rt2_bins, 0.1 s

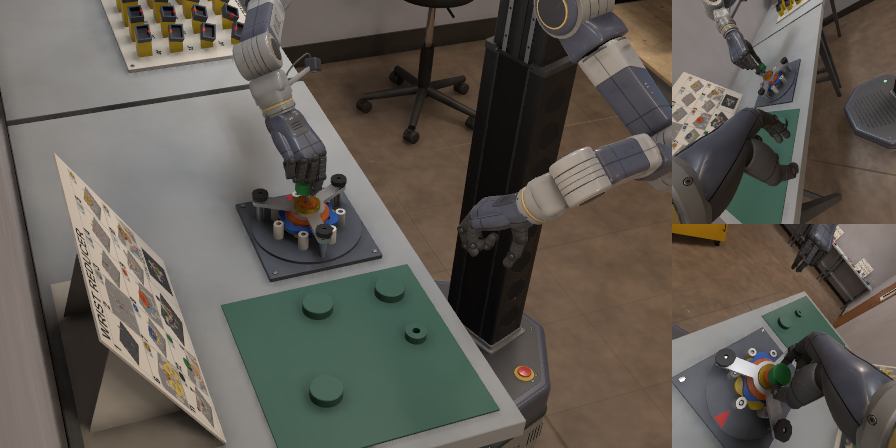R 474 4 107, 0 0 -100, -2 100 0, 18, tips 15 23 124, 15 68 126, 7 45 63, -10 43 56, -22 42 51. L 375 356 133, 0 0 -100, -27 96 0, 40, tips 15 -19 125, 24 -75 126, 6 -74 125, -10 -40 66, -21 -39 60. Base. Camera 1349 1070 1125, -52 -58 -63, -77 64 4

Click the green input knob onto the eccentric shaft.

0 128 129 128 128 128 128 249 128 128 128 128 128 128 128 128 128 128 128 128 128 128 128 128 128 128 128 128 128 147 128 128 128 128 128 128 128 128 128 128 128 128 128 128 128 128 128 128
